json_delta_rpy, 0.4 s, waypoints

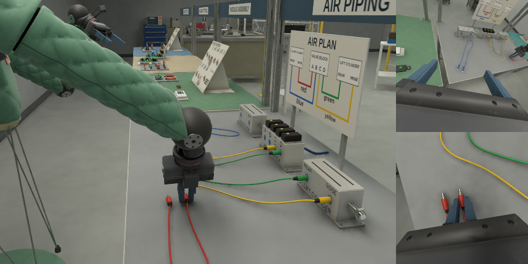R 455 -773 18, 12 32 -94, 94 -33 0, 12. L 578 60 319, 53 -66 -53, -72 -69 13, 110. Camera 102 -1423 434, 48 81 -32, 86 -51 0

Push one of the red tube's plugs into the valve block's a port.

{"right": {"position": {"x": 27.1, "y": 17.0, "z": 55.1}, "rotation": {"roll": -4.7, "pitch": -0.1, "yaw": -5.1}, "grip": 0.00}, "left": {"position": {"x": -0.8, "y": 0.8, "z": 0.5}}}
